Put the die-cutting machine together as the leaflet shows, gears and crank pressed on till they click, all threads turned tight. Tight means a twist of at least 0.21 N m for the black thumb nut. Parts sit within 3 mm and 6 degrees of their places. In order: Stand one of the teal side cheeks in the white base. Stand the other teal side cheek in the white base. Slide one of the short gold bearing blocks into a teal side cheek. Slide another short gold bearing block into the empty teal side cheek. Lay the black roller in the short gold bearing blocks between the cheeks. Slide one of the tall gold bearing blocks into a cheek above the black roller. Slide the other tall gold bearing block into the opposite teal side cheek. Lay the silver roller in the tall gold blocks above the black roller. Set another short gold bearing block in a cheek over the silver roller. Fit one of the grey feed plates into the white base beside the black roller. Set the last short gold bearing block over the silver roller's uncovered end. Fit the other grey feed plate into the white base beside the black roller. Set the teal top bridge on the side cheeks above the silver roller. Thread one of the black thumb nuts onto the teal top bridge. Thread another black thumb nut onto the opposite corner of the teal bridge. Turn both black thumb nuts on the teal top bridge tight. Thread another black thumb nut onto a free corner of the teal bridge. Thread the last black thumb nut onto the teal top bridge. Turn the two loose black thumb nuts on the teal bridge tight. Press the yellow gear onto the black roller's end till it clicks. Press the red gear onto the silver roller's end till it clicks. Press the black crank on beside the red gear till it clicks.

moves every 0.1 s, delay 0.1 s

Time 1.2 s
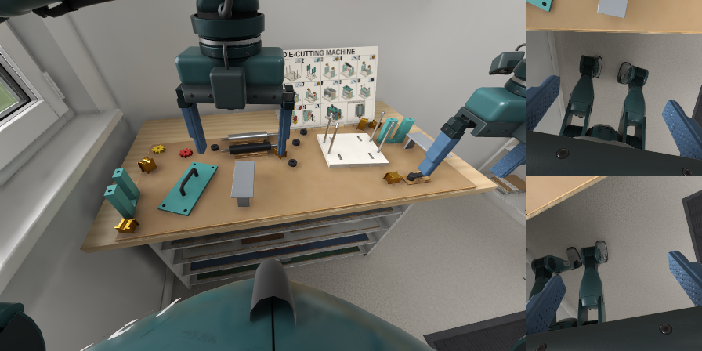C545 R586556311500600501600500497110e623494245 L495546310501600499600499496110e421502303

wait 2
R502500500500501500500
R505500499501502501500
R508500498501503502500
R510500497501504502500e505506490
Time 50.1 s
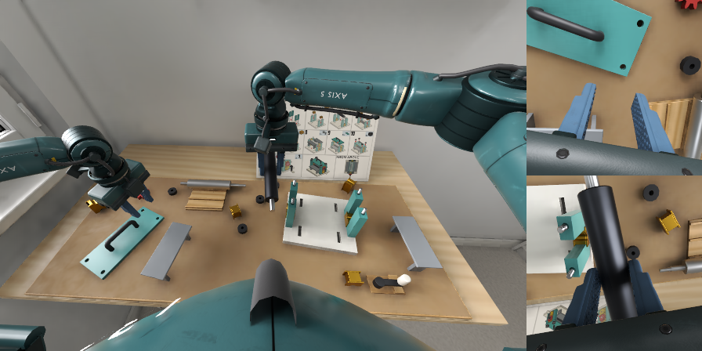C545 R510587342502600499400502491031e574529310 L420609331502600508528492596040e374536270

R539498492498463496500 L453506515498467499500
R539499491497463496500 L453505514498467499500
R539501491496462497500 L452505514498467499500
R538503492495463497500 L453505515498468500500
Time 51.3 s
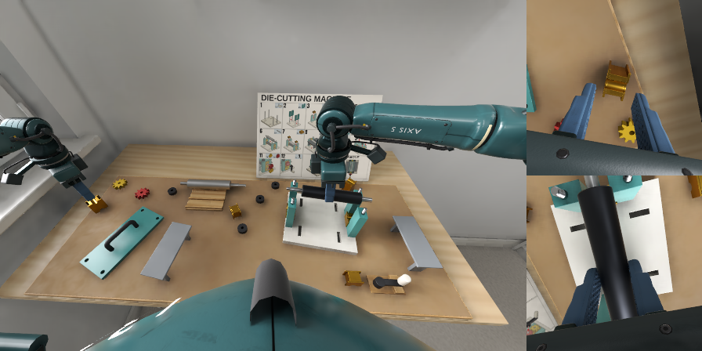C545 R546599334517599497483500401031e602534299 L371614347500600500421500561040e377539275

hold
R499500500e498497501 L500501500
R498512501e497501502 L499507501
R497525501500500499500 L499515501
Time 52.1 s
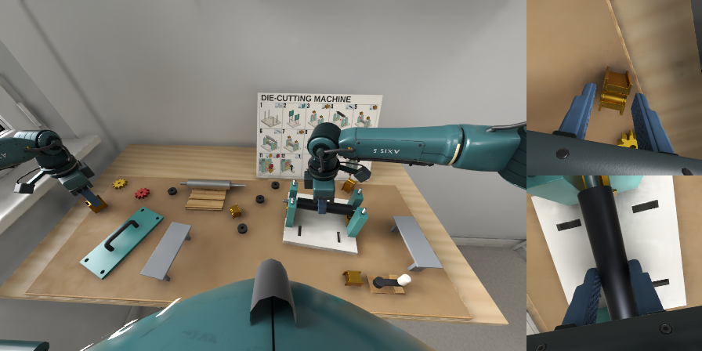C545 R544614335518598497483500401031e599540301 L371623348500600500421500561040e379541277

R500511500 L500506500
R500508500
R499504499
hold
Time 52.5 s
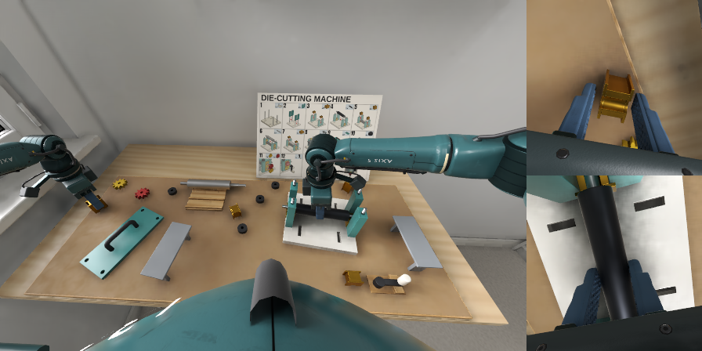C545 R544620335518598497483500401031e598544301 L371626348500600500421500561040e379543278

R500498500
R500498500501501500500
hold
R500498500500500500500
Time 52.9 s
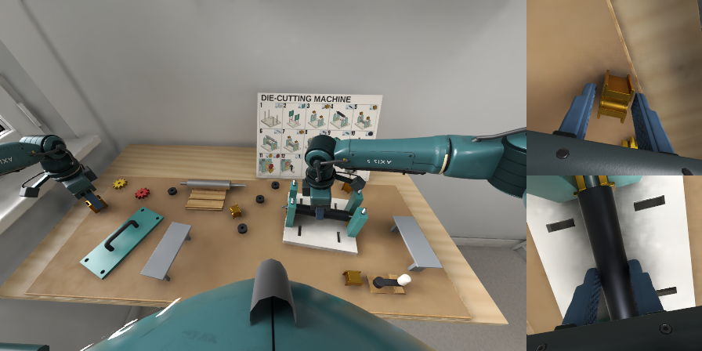C545 R544620335518598498482501402031e598544301 L371626348500600500421500561040e379543278

hold
hold
R500499500500500500513 L500500499500500500461
hold
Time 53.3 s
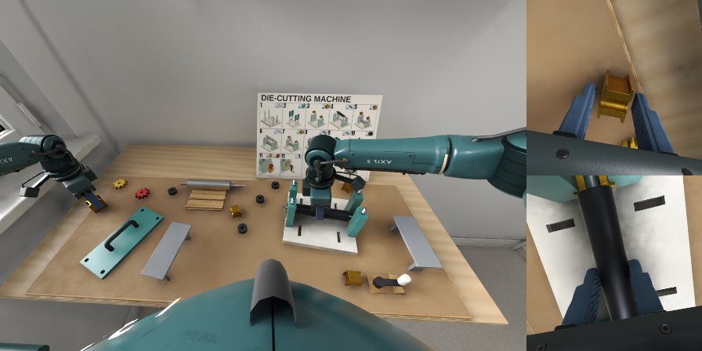C545 R544620335518598497482500402031e598544301 L371626348500600500421500561040e379543278

hold
hold
L500500501
hold
hold
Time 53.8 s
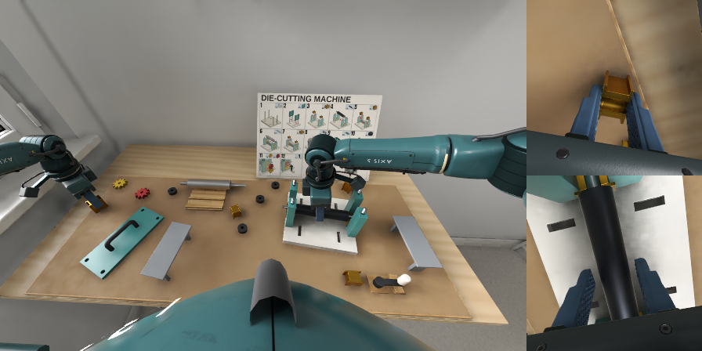C545 R544620335518598497482500402044e598544302 L371626348500600500421500561027e379543278

L500500500
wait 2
R501487501501502500500 L507488500
R503474503502507500500 L516477499500499500500
R510474509503520501500 L527468499500497500500
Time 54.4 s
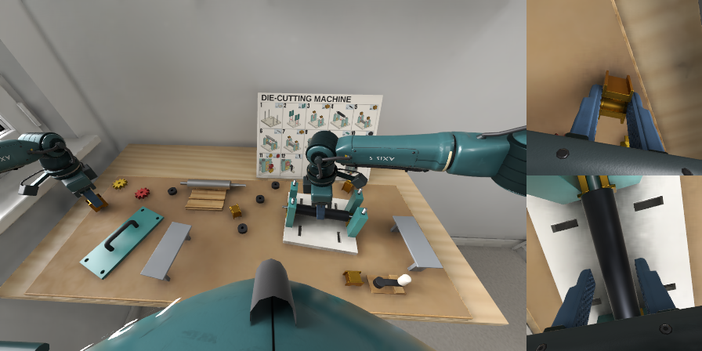C545 R545616335518598498480502402044e598543301 L373622348500600500421500561027e379542277

R516481515505533502500 L536465498500496500500
R520490519506539502500 L540464498500495500500
R522495521506540502500 L540464498500495500500e499487497
R523498521506539502500 L539465498500496500500e501487501
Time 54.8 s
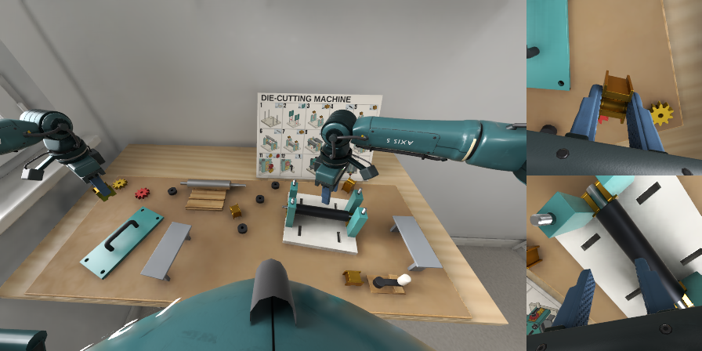C545 R552609342514599498435507424044e603540299 L389607346500600500417500556027e377537274

R523499521506540502500 L539465498500496500500e503486504
R522501521505540503500 L540466498500496500500e505488508
R522502521504540503500 L542467498500496500500
R522503521503540503500 L544472498500496500500
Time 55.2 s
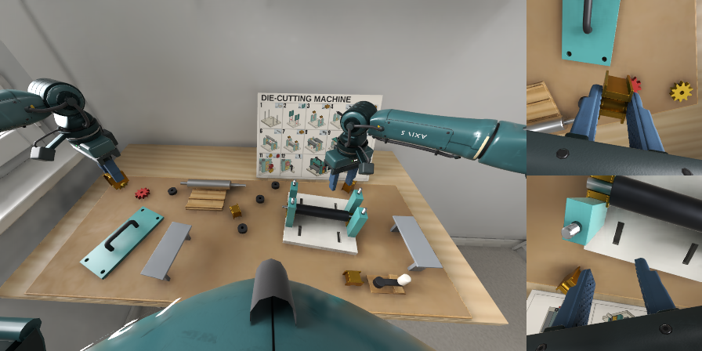C545 R562609351508600499403508476044e606540296 L406592345500600500414500551027e378531275

R522504521503540503500 L547477498500496499500
R522506521503540502500 L550483498500496499500
R522509520502540502500 L550489497500496500500
R521510520502539503500 L552494497500495500500e519489522
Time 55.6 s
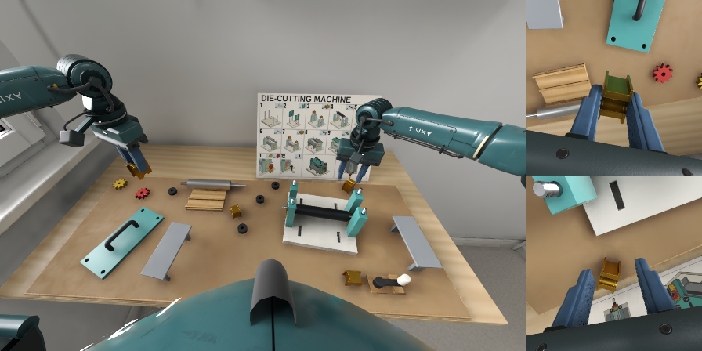C545 R572611360504600499407504537044e607543296 L427583344500600500411500545027e382527282

R518510518502536503500e495504504 L552498497500495500500
R511507511501522501500 L552499497501496500500
L553500497501496499500
R500500500500501500500 L553500497500496499500
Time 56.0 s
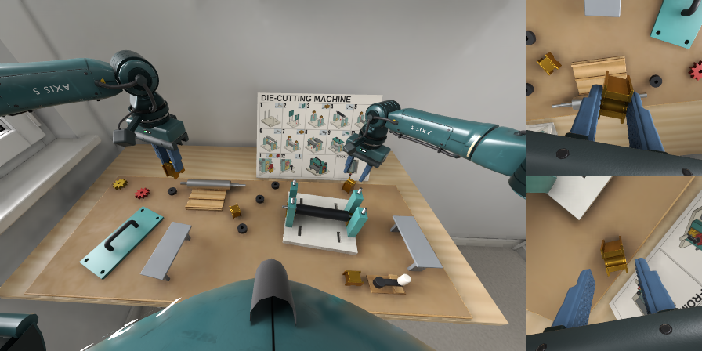C545 R578614367500600500431500572044e605545297 L450583342499600500408499539027e392523292

L553499497500496499500
L553499497500496500500
L552499497500496500500
L552500496500496499500e540494519
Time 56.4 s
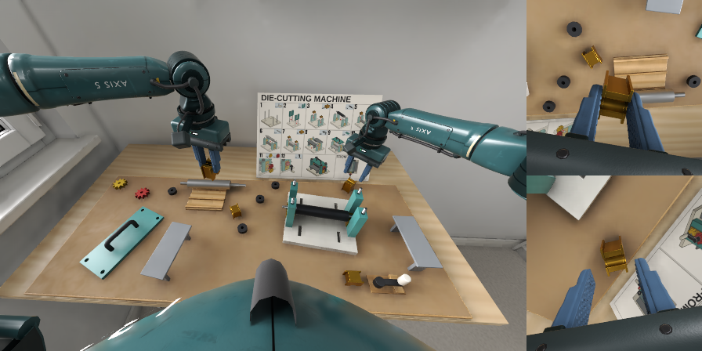C545 R578614366500600500431500573044e604545297 L474583340499600500406500533027e406522303

L552499496501496499500
L552499497501496500500
L552499496500496500500
L553500496500496499500
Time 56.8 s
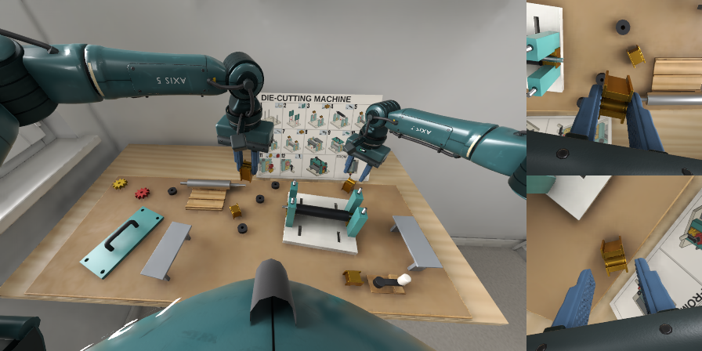C545 R578614367500600500431500573044e605545297 L497583339499600500404500527027e425520311

L552501497500496499500
L550507497500496500500
L546514496501496500500
L527525498501497500500
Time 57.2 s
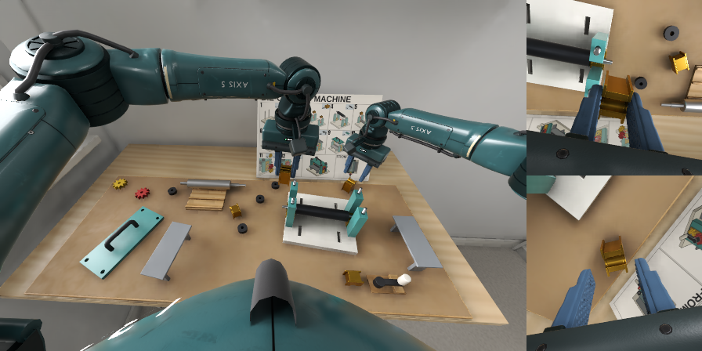C545 R578614366500600500431500573044e604545297 L520585337500600499402500521027e446521314

L509532500500497500500
R500500500 L500522500
L499507500
hold
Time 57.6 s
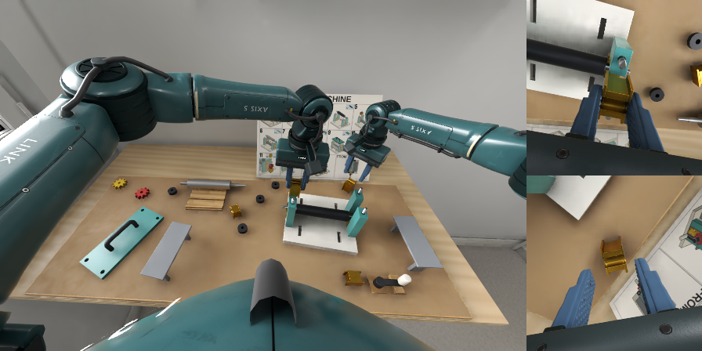C545 R578614366500600500431500572044e605545297 L525595336500600499402500517027e454527315

hold
R500508500500500500495 L499502501500501499500
R500516501 L499505501499501498500
R500521501 L499505501
